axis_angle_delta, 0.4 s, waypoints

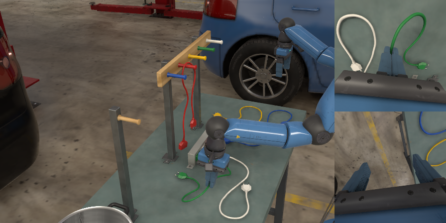R 531 -341 159, 0 0 -100, 0 100 0, 94. L 480 492 86, 10 3 -99, 99 10 10, 5. Base. Camera -31 1432 980, 51 -71 -49, -83 -55 -6

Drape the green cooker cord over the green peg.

right position: 0.0 0.0 0.0
left position: 0.8 -3.2 9.5; rotation: 0.21 -0.98 0.01 9.7; gripper: 0.0
base: 0.0 0.0 0.0
